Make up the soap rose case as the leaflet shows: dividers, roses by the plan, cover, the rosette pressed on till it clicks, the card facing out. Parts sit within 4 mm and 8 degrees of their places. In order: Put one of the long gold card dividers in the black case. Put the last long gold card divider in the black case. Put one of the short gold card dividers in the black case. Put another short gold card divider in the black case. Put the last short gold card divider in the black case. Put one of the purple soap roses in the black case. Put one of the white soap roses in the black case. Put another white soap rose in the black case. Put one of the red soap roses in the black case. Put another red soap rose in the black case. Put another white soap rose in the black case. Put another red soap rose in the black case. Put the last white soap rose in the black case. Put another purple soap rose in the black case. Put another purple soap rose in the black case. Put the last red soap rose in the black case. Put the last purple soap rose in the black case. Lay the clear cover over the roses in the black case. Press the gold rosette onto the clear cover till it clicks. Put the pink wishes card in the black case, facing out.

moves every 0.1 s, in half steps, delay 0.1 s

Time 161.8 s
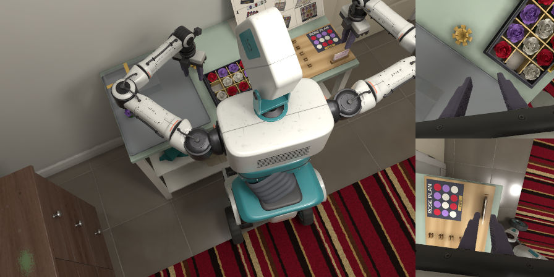C566 R609834495499600500539500408022e650769432 L445838466500600501593500463056e399767404

L404500461
L402500459
L402500459
L404500461
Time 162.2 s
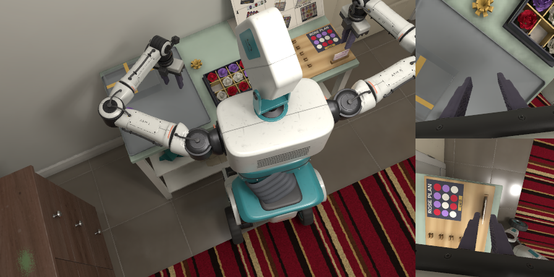C566 R609834495499600500539500408022e650769432 L426838459500600500593500463056e393768391

L404502461
L404504461
L402506461
L404508461e494504447
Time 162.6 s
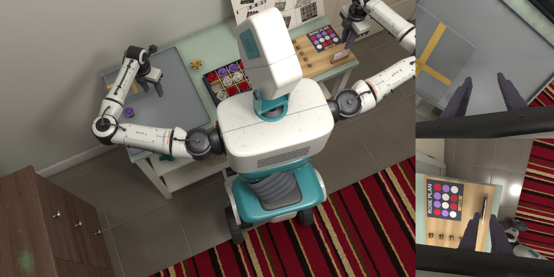C566 R609834495499600500539500408022e650769432 L405838450500600500593500463056e389771377

L406512461e497502455
L410516464e498504464
L419522467e499506472
L444526476
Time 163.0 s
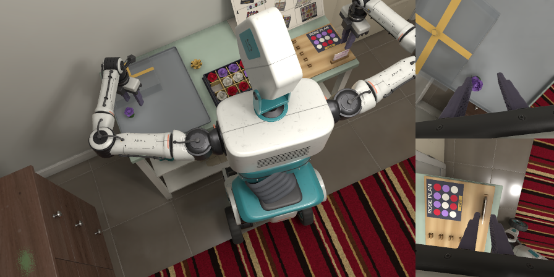C566 R609834495499600500539500408022e650769432 L382841441500600500593500463056e388772366

L471526487
L489516495
hold
hold
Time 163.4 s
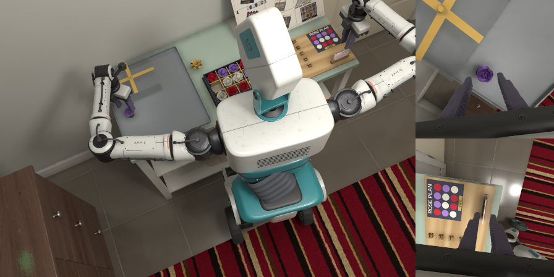C566 R609834495499600500539500408022e650769432 L376845439500600500593500463056e388773364

hold
L502516500
L502530500
L500536498
L500530500
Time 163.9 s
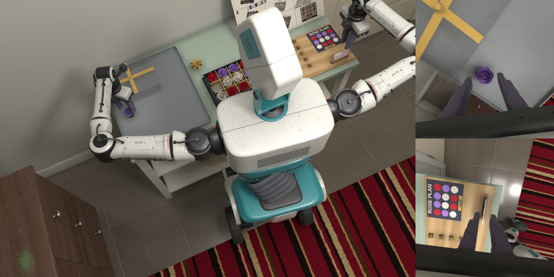C566 R609834495499600500539500408022e650769432 L377849439500600500593500463056e388773365

L500518500
L500506500
hold
L500500500500500500480
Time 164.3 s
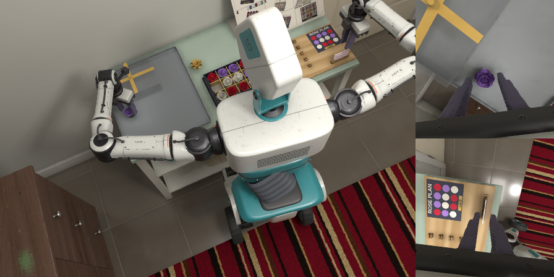C566 R609834495499600500539500408022e650769432 L376853438500600500593500463056e388774365

hold
hold
hold
hold
hold
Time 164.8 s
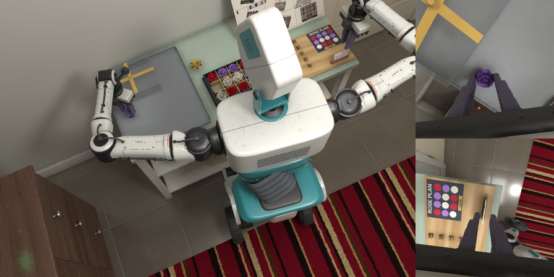C566 R609834495499600500539500408022e650769432 L376853438500600500593500463040e388774365

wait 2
L500482500
L502462500
L514444504
L531436508
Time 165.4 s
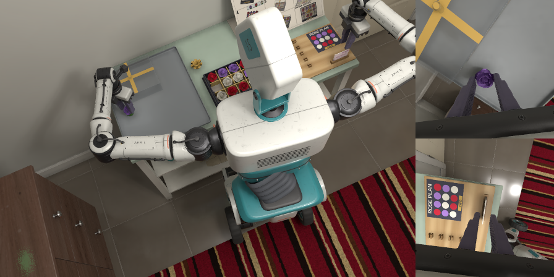C566 R609834495500600500539500408022e650769432 L377848438500600500593500463040e388774364

L561442515
L586454524
L598468527
L602478528e504482539
